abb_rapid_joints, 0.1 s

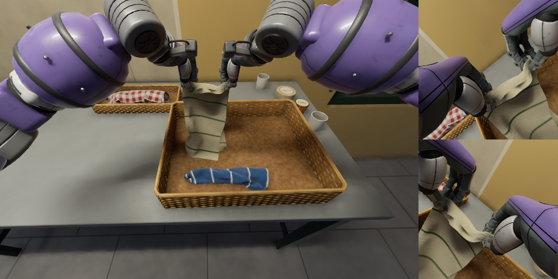R joints 117 38 -78 105 56 -68 56, 595 -49 220, 13 12 -98, 95 26 16, 0, tips 15 43 122, 21 58 125, 4 59 125, -12 53 122. L joints 103 34 -60 106 48 -81 51, 594 52 221, 13 -11 -99, -96 22 -15, 1, tips 16 -40 123, 21 -56 124, 4 -56 125, -12 -53 122. Torso joints 388. Base. Head 0 49. Camera 178 0 464, 66 0 -75, 0 -100 0
T_ROB_R: MoveAbsJ [116.8,38.3,-78.3,105.3,56.4,-68.4,56.3], vmax, fine, tool0;
T_ROB_R: g_MoveTo 0.0;
T_ROB_R: Set_thumb [14.9,43.2,122.1];
T_ROB_R: Set_index [21.3,57.6,125.1];
T_ROB_R: Set_middle [3.7,58.9,125.3];
T_ROB_R: Set_ring [-12.3,53.3,121.5];
T_ROB_L: MoveAbsJ [103.1,33.7,-59.9,106.0,48.4,-80.9,50.8], vmax, fine, tool0;
T_ROB_L: g_MoveTo 1.3;
T_ROB_L: Set_thumb [16.1,-39.6,122.8];
T_ROB_L: Set_index [21.3,-55.8,124.4];
T_ROB_L: Set_middle [4.4,-56.1,125.0];
T_ROB_L: Set_ring [-12.4,-52.6,121.6];
Set_torso [387.6];
Set_base [0.0,0.0,0.0];
Set_head [0.0,48.7];

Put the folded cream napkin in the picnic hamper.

T_ROB_R: MoveAbsJ [116.1,37.0,-78.5,102.1,56.2,-67.4,55.1], vmax, fine, tool0;
T_ROB_R: Set_thumb [17.2,52.6,118.9];
T_ROB_R: Set_index [20.1,48.5,122.1];
T_ROB_R: Set_middle [4.1,55.0,122.7];
T_ROB_R: Set_ring [-12.4,53.2,121.6];
T_ROB_L: MoveAbsJ [102.6,32.9,-60.2,102.8,48.2,-79.2,49.1], vmax, fine, tool0;
T_ROB_L: g_MoveTo 0.5;
T_ROB_L: Set_thumb [15.8,-42.5,121.9];
T_ROB_L: Set_index [21.1,-54.1,123.5];
T_ROB_L: Set_middle [4.4,-55.3,124.7];
T_ROB_L: Set_ring [-12.4,-52.5,121.6];
Set_base [0.1,0.2,0.0];
